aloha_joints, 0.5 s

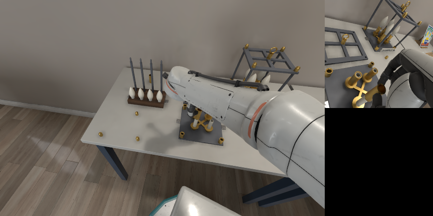R joints -47 -4 122 -66 75 81, 464 227 962, 4 -3 -100, 83 -56 5, 9, tips 24 44 154, 25 85 156, 9 64 89, -14 61 79, -31 60 72. Torso joints 424. Base. Head 27 49. Camera 10 192 1487, 58 29 -76, 45 -89 0
[-0.822, -0.071, 2.122, -1.155, 1.309, 1.419, 0.06, 0.024, 0.044, 0.154, 0.025, 0.085, 0.156, 0.009, 0.064, 0.089, -0.014, 0.061, 0.079, -0.031, 0.060, 0.072, 0.424, 0.000, 0.000, 0.000, 0.464, 0.861]

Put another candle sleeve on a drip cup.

[-0.839, -0.033, 2.152, -1.189, 1.277, 1.503, 0.00, 0.025, 0.052, 0.152, 0.026, 0.078, 0.153, 0.009, 0.064, 0.089, -0.014, 0.061, 0.079, -0.031, 0.059, 0.073, 0.424, 0.000, 0.000, 0.000, 0.464, 0.861]
